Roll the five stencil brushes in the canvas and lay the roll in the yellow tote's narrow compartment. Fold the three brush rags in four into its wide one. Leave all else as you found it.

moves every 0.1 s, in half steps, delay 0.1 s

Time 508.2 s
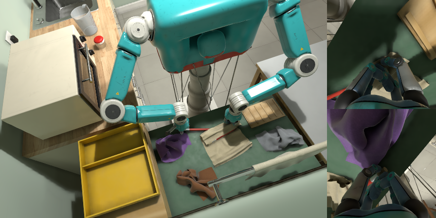C561 R491747349500600500505500600010t500490625i483500578m500514626r511500601e426663341 L556751359499600500595501530004t500507620i482500577m500489623r511500598e621677387

R483496504
R478496505
R480496505
R483496504
R485492500
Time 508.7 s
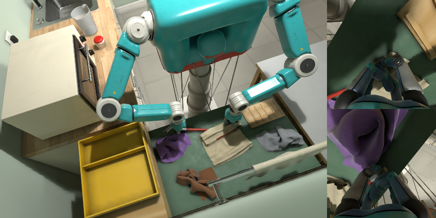C561 R486747350500600500506500600010t500490625i483500578m500514626r511500601e422661343 L556751359499600500595501530004t500507620i482500577m500490623r511500598e621677387

R492488500500496500500
R499484498500494500500
R501478494500494500500
R503470488500492500500
R505464487500492500500
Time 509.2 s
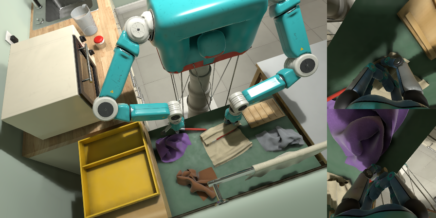C561 R486742348500600500500500600010t500490625i483500578m500514626r511500601e420657341 L556751359499600500595501530004t500507620i482500577m500490623r511500598e621677387

R505464487500494500500
R508464486500494500500
R507468487500494500500
R504480493
hold
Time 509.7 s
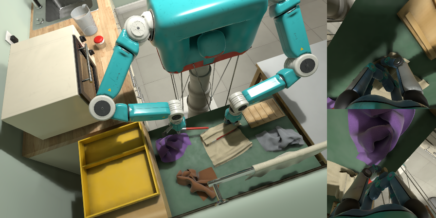C561 R487734345500600500495500600010t500490625i483500578m500514626r511500601e421652338 L556751359499600500595501530004t500507620i482500577m500490623r511500598e621677387

R500498500
hold
hold
hold
L501490502
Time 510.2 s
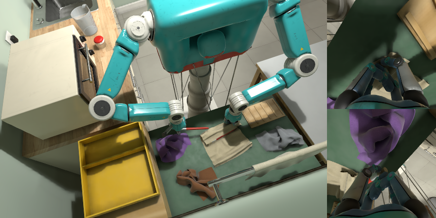C561 R487734345500600500495500600010t500490625i483500578m500514626r511500601e421652338 L556751359499600500595501530004t500507620i482500577m500490623r511500598e621677387

L503482503
L502476500
L501472502
L501472502500496500500
L505474503500488500500
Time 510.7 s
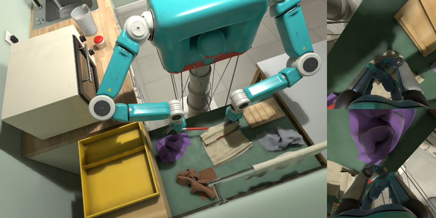C561 R487734345500600500495500600010t500490625i483500578m500514626r511500601e421652338 L557745360500600500595500531004t500507620i482500577m500490623r511500598e623675386

L512474503500478500500
L520476503500468500500
L530478506500466500500
L535480507500468500500
L538482504500470500500
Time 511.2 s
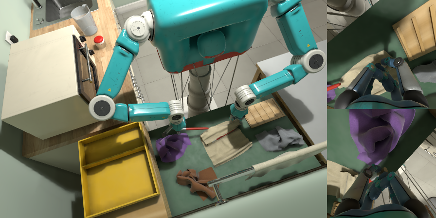C561 R487734345500600500495500600010t500490625i483500578m500514626r511500601e421652338 L563739360500600500583501556004t500507620i482500577m500490623r511500598e629675390

L538486504500474500500
L536488505500476500500
L532490504500480500500
L518494503500488500500
hold
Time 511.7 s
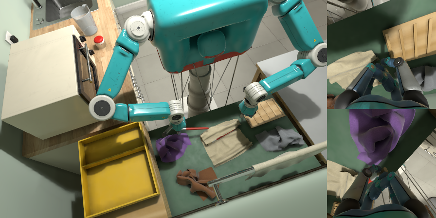C561 R487734345500600500495500600010t500490625i483500578m500514626r511500601e421652338 L572737361500600500570500571004t500507620i482500577m500490623r511500598e636674395

hold
L500498502
hold
R507494496500498500500
R521488483500494498500
R532484473501492496500
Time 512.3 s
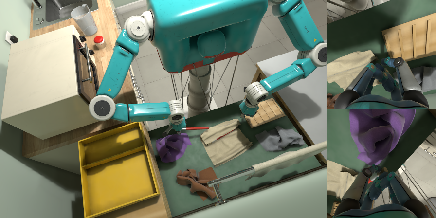C561 R488734344501600500494500600010t500490625i483500578m500514626r511500601e423651337 L572737361500600500570500571004t500507620i482500577m500490623r511500598e636674395

R535484470501492496500
R539486469499492496500
R541490469500490494500
R543492468501490494500
R546494464501490494500
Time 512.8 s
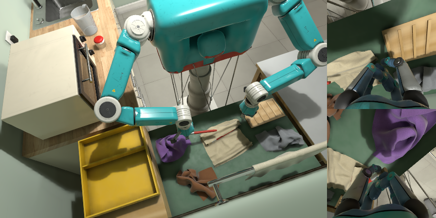C561 R499731335505600501485500599010t500490625i483500578m500514626r511500601e430650333 L572737361500600500570500571004t500507620i482500577m500490623r511500598e636674395

R553496464500488494500
R558500465500486494500
R565508463500486494500
R574520461500486494500
R574530463499486496500
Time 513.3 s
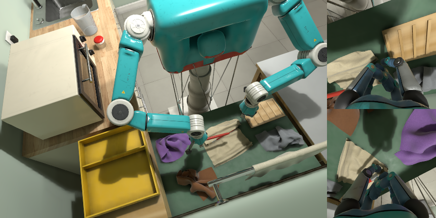C561 R518734323511599503472500596010t500490625i483500578m500514626r511500601e446653330 L572737361500600500570500571004t500507620i482500577m500490623r511500598e636674395

R564534469499486496500
R545534478497488495500
R521530491499492496500
R507524498499496498500
R502520500
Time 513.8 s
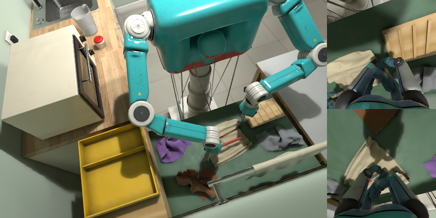C561 R528742318513599504463501593010t500490625i483500578m500514626r511500601e458659332 L572737361500600500570500571004t500507620i482500577m500490623r511500598e636674395

R502518500
R502516500
R500514500
R500512502
R500512502
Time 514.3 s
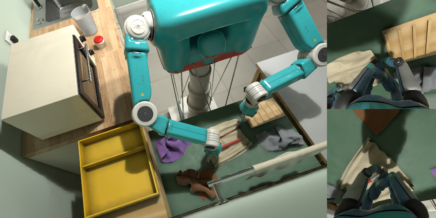C561 R529747318513599503463502593010t500490625i483500578m500514626r511500601e459662334 L572737361500600500570500571004t500507620i482500577m500490623r511500598e636674395

R500512502
R500506500
R500500500
hold
hold
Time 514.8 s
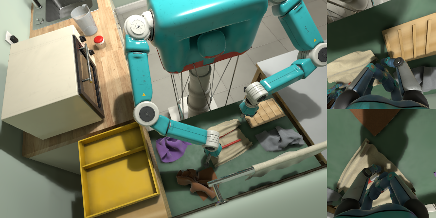C561 R529750318513599503463502593010t500490625i483500578m500514626r511500601e460663334 L572737361500600500570500571004t500507620i482500577m500490623r511500598e636674395

Rt500490501m500506500
Rt500489502
Rt500489502
Rt500489501m500506500
Rt500489501m500503499
Rt500493500
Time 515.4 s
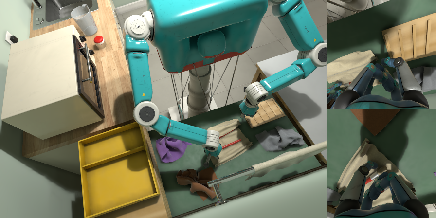C561 R529750318513599503463502593032t500475627i483500578m500520625r511500601e460663334 L572737361500600500570500571004t500507620i482500577m500490623r511500598e636674395

Rt500497500m500500498
Rt500502499
Rt500506497
Rt500508497
Rt500506497
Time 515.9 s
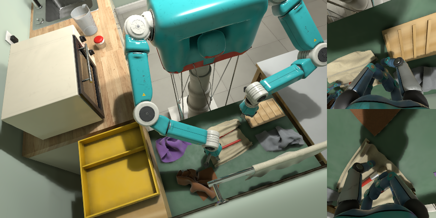C561 R529750318513599503463502593032t500475626i483500578m500520623r511500601e460663334 L572737361500600500570500571004t500507620i482500577m500490623r511500598e636674395

hold
hold
R500490502
R500482502e498486493
R498476500
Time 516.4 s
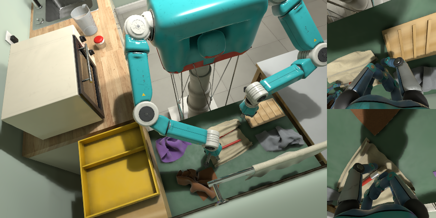C561 R529748318514599503463502593027t500480623i483500578m500520623r511500601e460662334 L572737361500600500570500571004t500507620i482500577m500490623r511500598e636674395

R498474501
R497472503500500502500
R493470504499500506500
R485472511497498512500
R480476520496498515500
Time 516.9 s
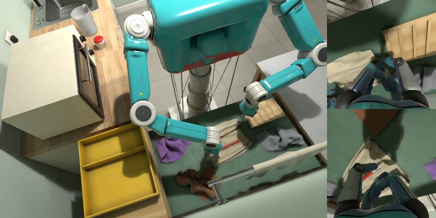C561 R527741319509600502462501593027t500480623i483500578m500520623r511500601e458657331 L572737361500600500570500571004t500507620i482500577m500490623r511500598e636674395

R477480525497498514500
R475484525497498512500
R484488514
hold
hold
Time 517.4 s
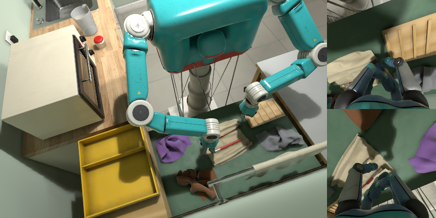C561 R522738323501600500461500592027t500480623i483500578m500520623r511500601e456654330 L572737361500600500570500571004t500507620i482500577m500490623r511500598e636674395

hold
Lt500506501m500496500
hold
Lt500506501
R500498502 Lt500506501m500496500
Lt500506500m500496500
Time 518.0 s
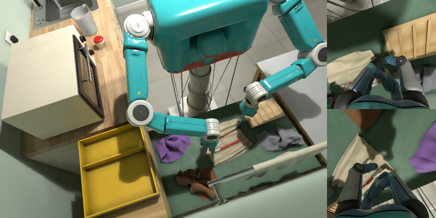C561 R522738323501600500461500592027t500480623i483500578m500520623r511500601e457654330 L572737361500600500570500571014t500514621i482500577m500486623r511500598e636674395

Lt500506500
Lt500505500m500496500
Lt500502499m500496500
Lm500496500
Lm500495500
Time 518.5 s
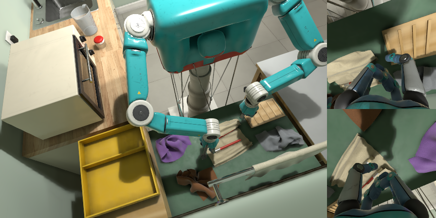C561 R522738323501600500461500592027t500480623i483500578m500520623r511500601e457654330 L572737361500600500570500571025t500520621i482500577m500481623r511500598e636674395

hold
hold
R499498504 L499498498500492500500
R499498506 L497498495500482500500
R496498507 L498498493500478500500
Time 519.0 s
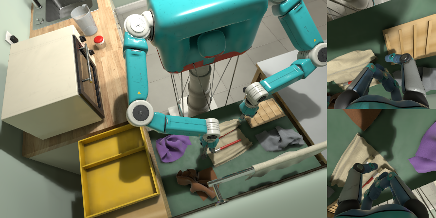C561 R522738323501600500461500592027t500480623i483500578m500520623r511500601e456654330 L572737360500600500565500576029t500520620i482500577m500477623r511500598e635675395

R496498507 L500500494500476500500
R496500507 L500500494500474500500t500499499
R496500507 L498500493498470500500
R496498509 L496498491498468500500
R496498509500498502500 L497498489500466500500
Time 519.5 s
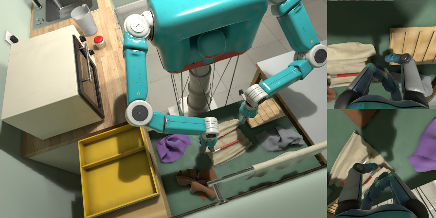C561 R521739325501600500461500592027t500480623i483500578m500520623r511500601e455654330 L571737358500600499543501590028t500519620i482500577m500477623r511500598e633678396

R496500509 L498500491500464500500
R498500510 L498500491500464500500
R495500511 L497500489500464500500
R495500511 L497500489498464500500
R496500509 L497500489498464500500
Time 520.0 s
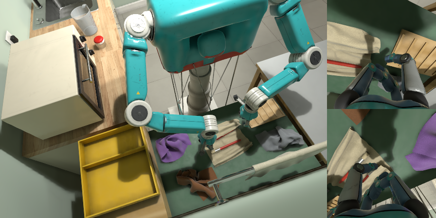C561 R520739327500600500460500592027t500480623i483500578m500520623r511500601e455655330 L571738355500600500509500600028t500519619i482500577m500477623r511500598e630681397

R496498509 L497500489500466500500
R496498509 L498500491500468500500e490506498
R496500509 L498498493500470500500
R498500508500498500500 L498498493500472500500
R499498506 L498500493500476500500
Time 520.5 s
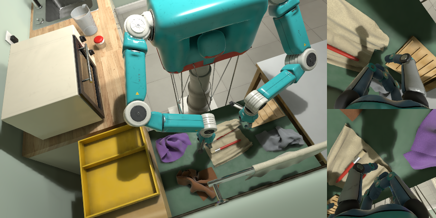C561 R519740329500600500460500592027t500480623i483500578m500520623r511500601e454655330 L570739352500600500479500598028t500519619i482500577m500477623r511500598e627684397

R499498506 L498500493498478500500
R497498505 L498498493498480500500
R497498505 L499498498500488500500
R499498504
hold
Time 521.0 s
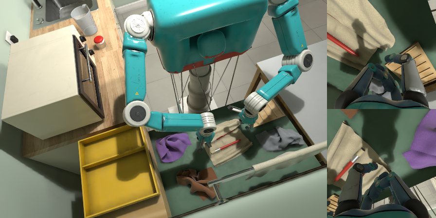C561 R519740331500600500459500591027t500480623i483500578m500520623r511500601e453655331 L570739350500600500465500594028t500519619i482500577m500477623r511500598e625685398

hold
Lm500501501
hold
hold
Lm500501500
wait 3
Lt500501501
hold
hold
R502502500 L494502509500496500500
R504506499 L485506517500492500500
R506508500 L480510520500490500500
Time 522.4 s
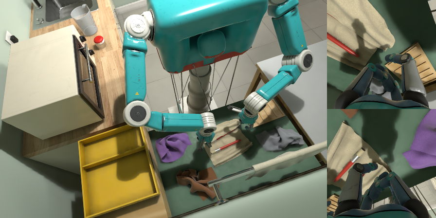C561 R519741330500600500459500591027t500480623i483500578m500520623r511500601e454656331 L569740351500600500464500593028t500520620i482500577m500478623r511500598e624686399

R506510500 L482512520500488500500
R504512499 L487514517500488500500
R502514499 L491514512498490500500
R502516500 L495516505
R500516502 L500518502500498500500
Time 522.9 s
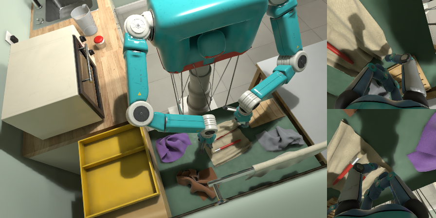C561 R520745330500600500459500591027t500480623i483500578m500520623r511500601e456659332 L565744355500600499454501589028t500520620i482500577m500478623r511500598e621689402

R500516502 L500518502
R500516502 L500516502
R500514502 L500512500
R500512500 L500510500
hold
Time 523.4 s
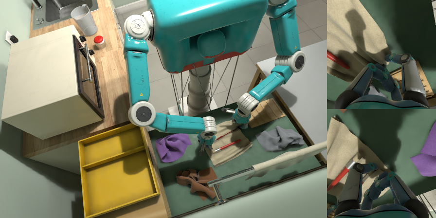C561 R520749330500600500459500591027t500480623i483500578m500520623r511500601e457661333 L565749355500600500454500589028t500520620i482500577m500478623r511500598e620690403

L500500502
hold
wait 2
Lt500497503m500504501
hold
hold
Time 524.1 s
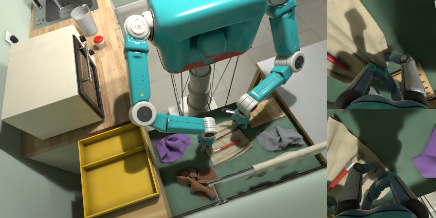C561 R520750330500600500459500591027t500480623i483500578m500520623r511500601e457662333 L565749355500600500454500589025t500518623i482500577m500480624r511500598e620690403

R500498502 Lt500494500m500505499
Lt500492499m500506499
Lt500491498
Lt500491497m500506499
Lt500490496m500506498
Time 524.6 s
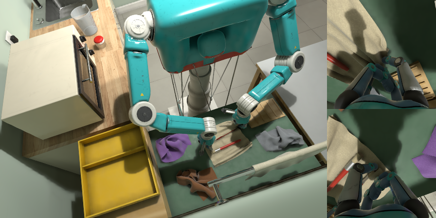C561 R520750330500600500459500591027t500480623i483500578m500520623r511500601e457662333 L565749355500600500454500589008t500508622i482500577m500487624r511500598e620690403

Lt500491496m500506498
Lt500493496m500506497
Lt500497498m500506498
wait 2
Lm500507497
Rt500509501m500494501
Rt500511500m500493500
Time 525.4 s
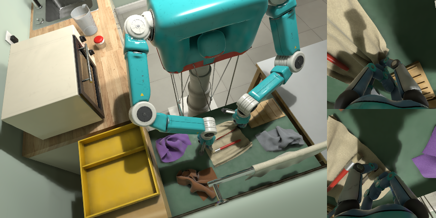C561 R520750330500600500459500591025t500481623i483500578m500520623r511500601e457662333 L565749355500600500454500589000t500503620i482500577m500490623r511500598e620690403

Rt500512499m500493500
Rt500513496m500491498
Rt500511496m500490497
Rt500516491m500490496 Lm500507497
Rt500508495m500490496
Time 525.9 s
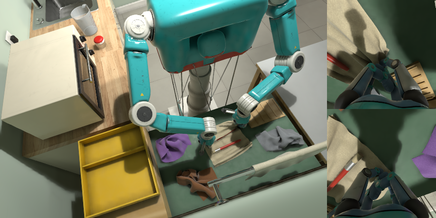C561 R520750330500600500459500591000t500498621i483500578m500510623r511500601e457662333 L565749355500600500454500589000t500503620i482500577m500490623r511500598e620690403

Rt500504497
Rt500502497 Lm500508496
Rt500502498
hold
Rt500504497
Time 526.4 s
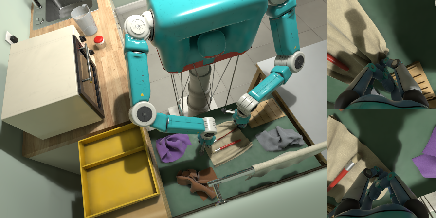C561 R520750330500600500459500591000t500496621i483500578m500508622r511500601e457662333 L565749355500600500454500589000t500503620i482500577m500491623r511500598e620690403

Lt500496497
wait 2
R500494502t500505496 L501496502t500495497
R500490502 L501492502
R500486502 L501488502t500496497
R499484504t500506496 L499484504t500497498
R499480506 L499482506
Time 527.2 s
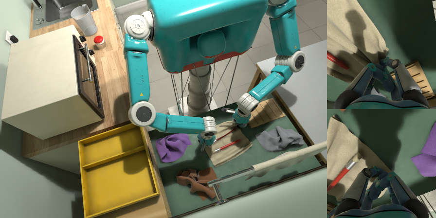C561 R520748330500600500459500591000t500496620i483500578m500507622r511500601e456660333 L565748355500600500454500589000t500503620i482500577m500491623r511500598e621690403

R499478506 L499482506
R498476510 L498482508
R495476513t500506495 L498482510
R494478515t500506496 L495482511
R494478517 L495482511
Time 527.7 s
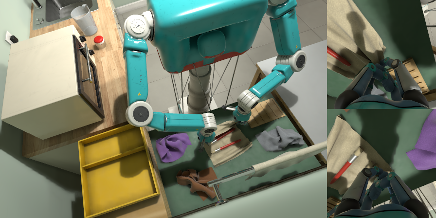C561 R519742333500600500459500591000t500496620i483500578m500508622r511500601e454658331 L565743358500600500454500589000t500503620i482500577m500491623r511500598e621690403

R494480517 L497484512
R494482517 L496488509
R495486511t500505497 L496492507
hold
Rt500506496 L500496502t500496497
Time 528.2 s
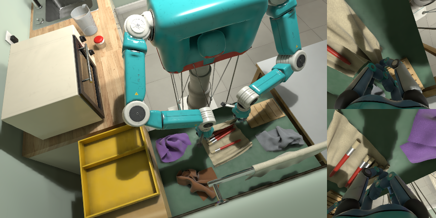C561 R518739336500600499459500591000t500496620i483500578m500508622r511500601e452656331 L564741360500600500454500589000t500503620i482500577m500491623r511500598e622690404

R501498502t500505496
hold
Lt500495497
Rt500506496
hold
R497492503 L499492504
R496488507 L499486506
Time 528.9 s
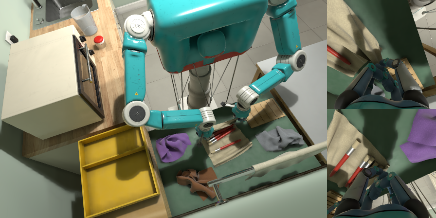C561 R518738336500600500459500591000t500496620i483500578m500507622r511500601e452656331 L564740360500600500454500589000t500503620i482500577m500491623r511500598e622690404

R496484509 L499484506
R496482509 L499482506t500496497
R496480507 L497478505t500497498
R498478508 L497476503
R499476506 L498474501e504492491
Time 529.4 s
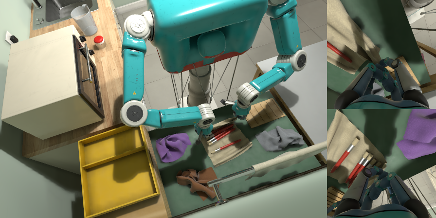C561 R517734338500600500459500591000t500496620i483500578m500508622r511500601e451653330 L563735361500600500454500589000t500504620i482500577m500491623r511500598e622689403

R500478502 L500476500
R500480500 L500478498
R500482500 L501480496
R500482498 L499482496
R500484498t500505497 L499484496
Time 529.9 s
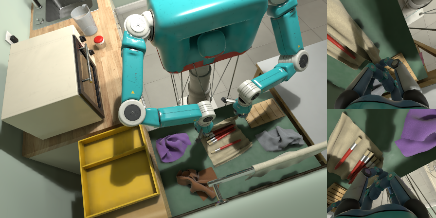C561 R517729338500600500460500591000t500496620i483500578m500508622r511500601e450651329 L563730360500600500454500589000t500504620i482500577m500491623r511500598e623688401

L500488498t500496497
hold
Rt500506496
Lt500495497
Rt500505496
R500494500 L500496500e504494493
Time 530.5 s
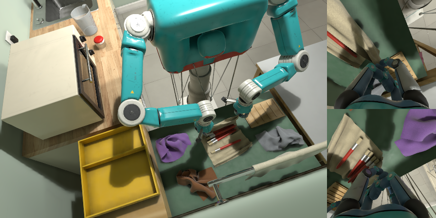C561 R517728338500600500459500591000t500496620i483500578m500508622r511500601e450650329 L564729359500600500454500589000t500503619i482500577m500491623r511500598e623687400

R500490498e501490496 L500492498e507488487
R500488498t500506496 L501490496e510486486
R500490498 L501490496e507486487
R500490498 L500490498e504490491
R500488498 L500490498t500495496
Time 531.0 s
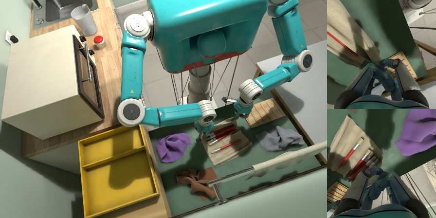C561 R517726337500600500459500591000t500496620i483500578m500507622r511500601e450648328 L564727358500600500454500589000t500503619i482500577m500491623r511500598e625684397

L500492500
R500496500 Lt500496497
hold
Rt500506495
R500498502 L500498502
R498502510t500506496 L498502510
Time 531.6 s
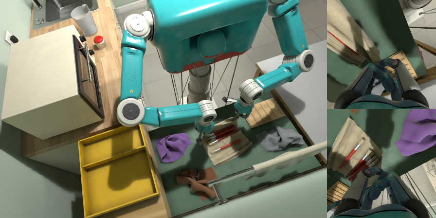C561 R518725337500600500459500591000t500496620i483500578m500507622r511500601e450648328 L564726358500600500454500589000t500503619i482500577m500491623r511500598e625684396

R493506519 L494506517
R492508523 L493510521
R490512524 L494512523
R489516526t500505497 L494514523
R491516527 L494516525
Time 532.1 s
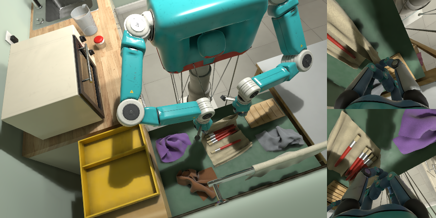C561 R516728342500600500460500591000t500497620i483500578m500508622r511500601e449650329 L563729363500600500454500589000t500503619i482500577m500491623r511500598e624686400

R491518529t500506495 L492518525
R489522528t500506496 L494520525t500495497
R489524526 L494522525
R491526527t500506496 L494522523
R492528525 L493524521
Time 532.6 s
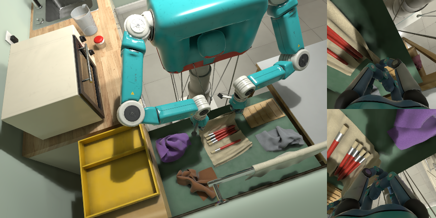C561 R513735349500600500460500591000t500496620i483500578m500508622r511500601e448656331 L561736369500600500454500589000t500503619i482500577m500491623r511500598e624689405

R493526521 L494522517
R494524517 L494520515
R494524515 L497520514
R495522513 L497518512t500495496
R495518511 L498514510
